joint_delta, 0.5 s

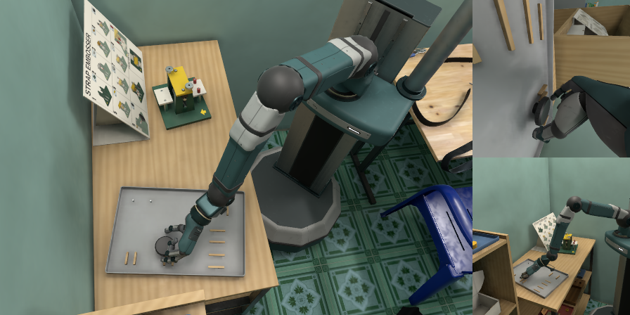R joints 11 65 97 -41 -63, 697 -149 37, 43 -63 -64, 83 56 0, 47, tips 15 4 125, 15 89 125, 6 44 74. Torso joints 719. Base. Camera 859 119 1083, -44 -24 -87, -59 80 8

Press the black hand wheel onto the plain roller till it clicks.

R500513493490502496t500504500i500495500m500500500 B500500500
